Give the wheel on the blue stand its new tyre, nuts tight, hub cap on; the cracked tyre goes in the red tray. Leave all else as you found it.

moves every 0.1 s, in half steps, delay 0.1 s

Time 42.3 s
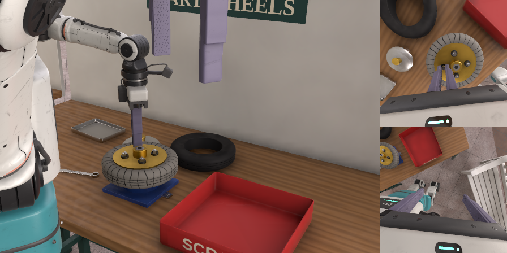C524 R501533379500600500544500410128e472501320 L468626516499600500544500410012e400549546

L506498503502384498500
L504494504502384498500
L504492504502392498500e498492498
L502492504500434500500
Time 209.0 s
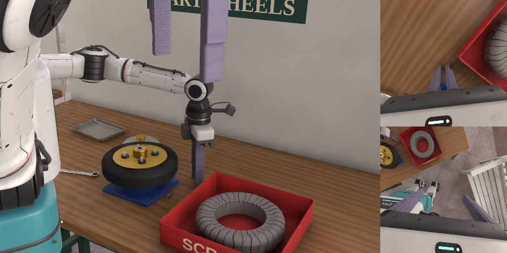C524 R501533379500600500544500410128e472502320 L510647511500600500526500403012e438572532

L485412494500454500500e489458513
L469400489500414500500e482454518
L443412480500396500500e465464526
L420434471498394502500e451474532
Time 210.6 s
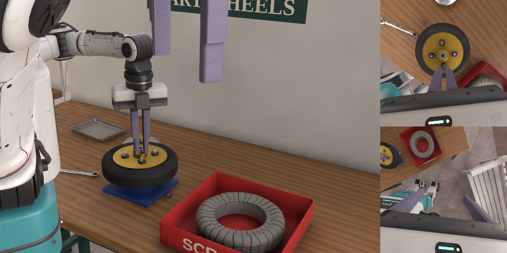C524 R501533379500600500544500410128e472502320 L473622497500600500596500528012e415562544

L500524500
L500518500
L500508500
hold
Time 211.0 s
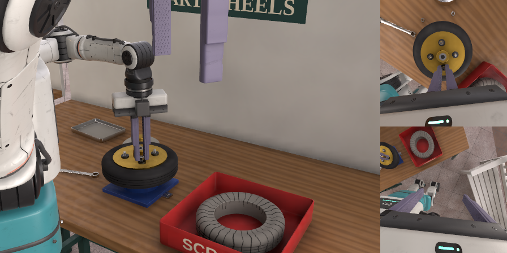C524 R501533379500600500544500410128e472502320 L473626497500600500596500528012e415563544

hold
L500502500500546500500
L500502500500592500500e500496500
L500502500500606500500
L500502500500608500500
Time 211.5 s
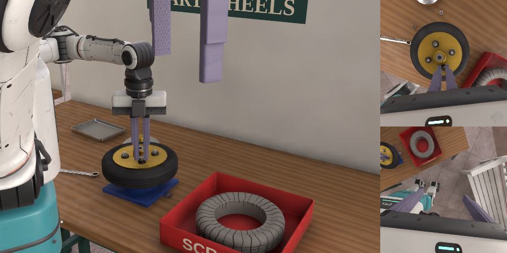C524 R501533379500600500544500410128e472501319 L473626497500600500599500484012e415563544

L500502500500608500500
L500502500500608500500e500498500
L500502500500608500500
L500502500500608500500
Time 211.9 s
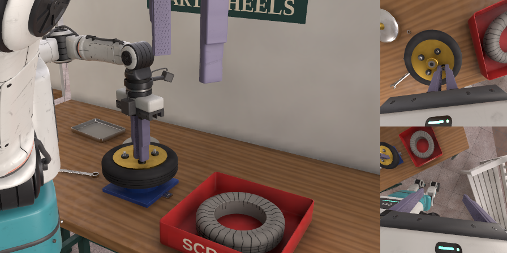C524 R501533379500600500544500410128e472502319 L473626497500600500555500417012e415563544

L500502500500606500500
L500502500500606500500e500498500
L500502500500608500500
L500502500500608500500
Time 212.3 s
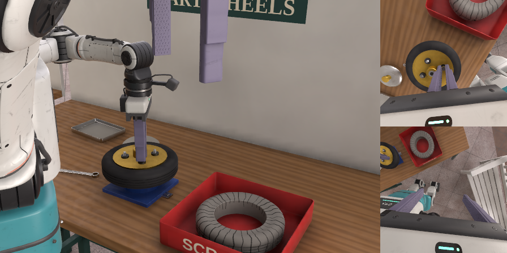C524 R501533379500600500544500410128e472502320 L473626497500600500477500403012e415563544

L500502500500608500500
L500502500500608500500e500494500
L500502498500606500500
L500502498500606500500
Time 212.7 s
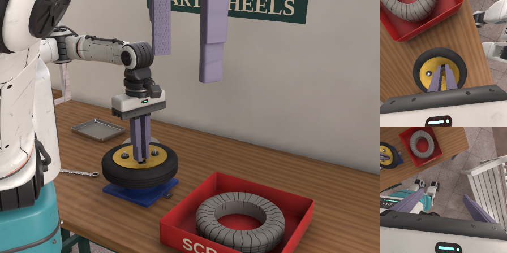C524 R501533379500600500544500410128e472502320 L473626497500600500413500451012e415563544

L500502498500608500500
L500502498500608500500
L500502498500608500500
L500502498500608500500e502494500
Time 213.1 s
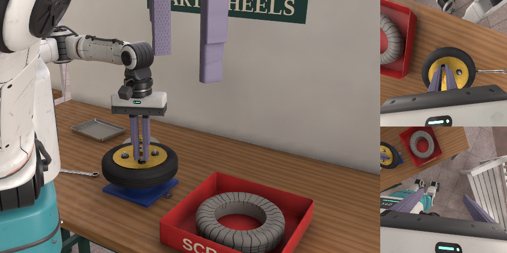C524 R501533379500600500544500410128e472502320 L473626497500600500405500531012e415564544

L500504498500608500500
L500504498500606500500
L500504498500606500500
L500504498500600500510
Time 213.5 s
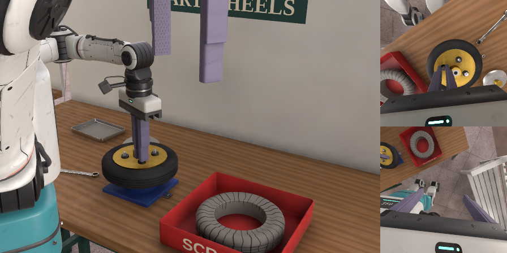C524 R501533379500600500544500410128e472502320 L473626497500600500457500590012e415564544

L500502500500562500506
L500502500500522500500
hold
hold
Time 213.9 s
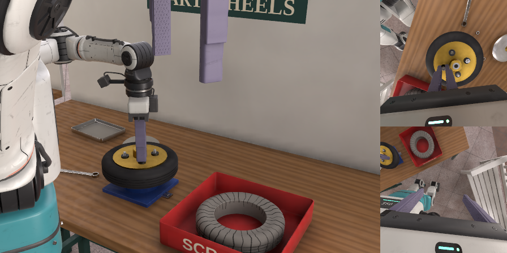C524 R501533379500600500544500410128e472502320 L473626497500600500495500600018e415564544

hold
L500498500500492500500
L500484498500456500500e502486500
L500470498500418500500e502480502
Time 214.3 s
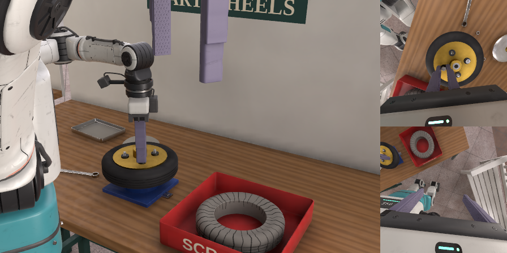C524 R501533379500600500544500410128e472502320 L473626497500600500487500599018e415563544

L500478500500396500500e502488500
L500492500500388500500e500496500
L502498500500384500500e500498500
L500500500500384500500
